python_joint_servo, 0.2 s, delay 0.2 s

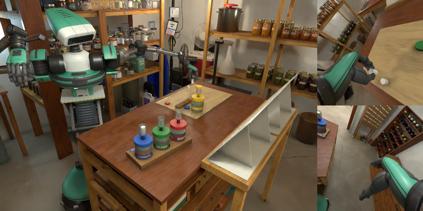R joints 98 64 -47 128 -94 108 -122, 375 -210 357, 0 0 -100, 100 0 0, 96, tips 15 -12 123, 21 106 124, 4 106 125, -13 107 122, -28 104 102. L joints 83 134 -101 63 102 -39 7, -49 868 96, -1 1 -100, -20 -98 -1, 13, tips 15 -33 124, 24 -59 126, 6 -62 125, -10 -41 57, -22 -41 52. Torso joints 287. Base. Camera 1440 76 686, -85 28 -45, 31 95 0
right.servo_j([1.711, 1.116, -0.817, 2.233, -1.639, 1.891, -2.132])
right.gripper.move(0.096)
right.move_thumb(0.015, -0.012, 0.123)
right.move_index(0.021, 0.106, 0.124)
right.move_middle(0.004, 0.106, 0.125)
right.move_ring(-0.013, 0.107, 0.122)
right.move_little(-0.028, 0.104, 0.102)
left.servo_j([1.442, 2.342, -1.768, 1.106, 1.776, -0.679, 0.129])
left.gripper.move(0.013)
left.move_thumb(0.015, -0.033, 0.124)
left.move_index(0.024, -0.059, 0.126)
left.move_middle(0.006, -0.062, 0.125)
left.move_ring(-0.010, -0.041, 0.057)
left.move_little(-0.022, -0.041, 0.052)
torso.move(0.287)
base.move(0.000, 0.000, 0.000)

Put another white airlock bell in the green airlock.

right.servo_j([1.714, 1.116, -0.814, 2.231, -1.636, 1.894, -2.132])
left.servo_j([1.197, 2.389, -1.604, 1.402, 1.716, -0.680, 0.407])
left.gripper.move(0.000)
left.move_thumb(0.017, -0.043, 0.121)
left.move_index(0.023, -0.053, 0.124)
left.move_middle(0.006, -0.058, 0.123)
left.move_ring(-0.011, -0.043, 0.056)
left.move_little(-0.021, -0.041, 0.052)
torso.move(0.286)
